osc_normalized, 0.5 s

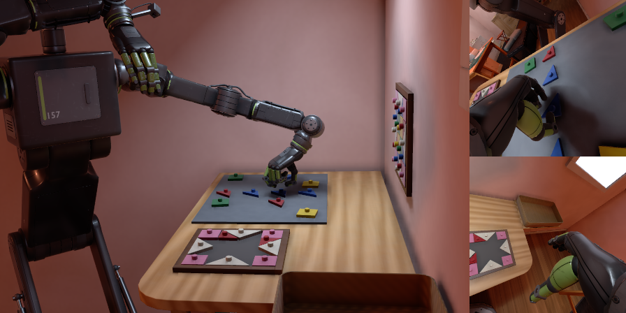R 420 75 1197, 0 0 -100, 100 0 0, 96, tips 15 -12 123, 21 106 124, 4 106 125, -13 107 122, -28 104 102. L 241 597 810, 0 -1 -100, 42 91 -1, 14, tips 17 -26 107, 17 -67 108, 7 -43 74, -10 -40 66, -21 -39 59. Base. Camera 1556 -438 1311, -81 54 -23, 56 83 -6

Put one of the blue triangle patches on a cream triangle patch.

[0.000, 0.000, 0.000, 0.000, 0.000, 0.000, -1.00, 0.000, 0.000, 0.000, 0.000, 0.000, 0.000, 0.000, 0.000, 0.000, 0.000, 0.000, 0.000, 0.000, 0.000, 0.000, -0.003, -0.001, -0.101, 0.000, 0.000, 0.000, 0.91, 0.001, -0.035, 0.001, 0.004, 0.062, 0.006, 0.000, 0.000, 0.000, 0.000, 0.000, 0.000, 0.000, 0.000, 0.000, 0.000, 0.000, 0.000]
